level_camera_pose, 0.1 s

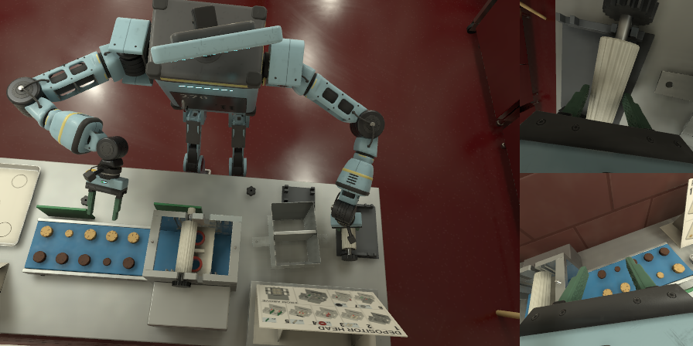R -399 1175 369, -18 58 -80, -98 0 22, 68. L 458 1459 420, 34 94 -2, -94 34 5, 60. Base. Camera 1506, 7 91 40, 100 -7 0
R400794342482558420402500522068 L615865355534594498406534505060 B500500500

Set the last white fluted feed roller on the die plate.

L615865355534594498406534505027
